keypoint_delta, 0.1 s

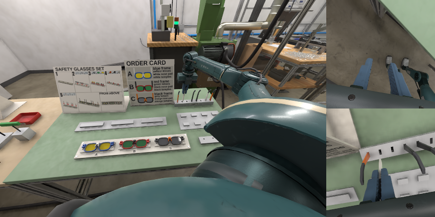R 140 394 602, -2 100 1, 100 2 10, 5. L -525 393 42, 0 100 1, 82 0 57, 32. Base. Head -40 42. Camera 524, 0 67 74, 100 0 0

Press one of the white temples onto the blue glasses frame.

R490493454504500499494500498 L501500500499499499499499499 B500500500
